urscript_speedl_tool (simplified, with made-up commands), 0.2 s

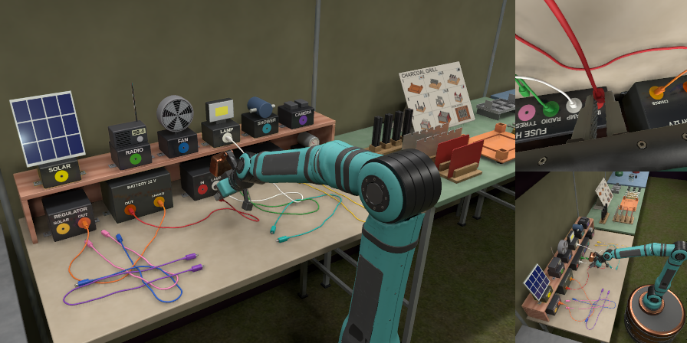R -126 742 1315, -50 69 52, -72 0 -69, 12. Base. Camera 819, 0 45 89, 100 1 0

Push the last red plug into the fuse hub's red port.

speedl(in_tool([-0.077, -0.018, 0.146, 0.40, -0.02, 0.34]), a=5)
rq_move(254)
set_base([0.000, 0.000, 0.00])
